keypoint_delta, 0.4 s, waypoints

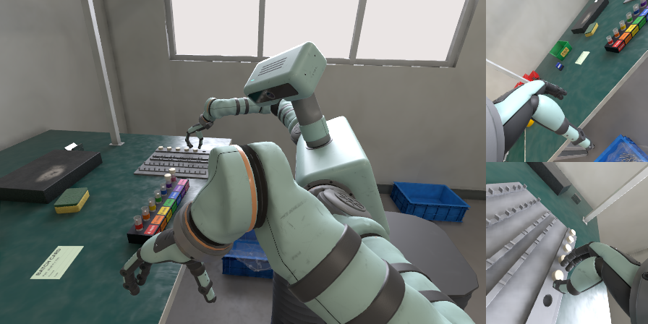R -206 454 1081, 0 100 0, -96 0 27, 27, tips 12 20 105, 20 59 105, 5 59 105. L -87 300 236, 0 100 0, 98 0 -20, 81, tips 13 10 103, 18 -89 104, 3 -90 105. Base. Camera 494, 1 44 90, 100 -1 0

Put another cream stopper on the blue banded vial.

R499512500498500501507501499t500500500i500500500m501500500 B500500500
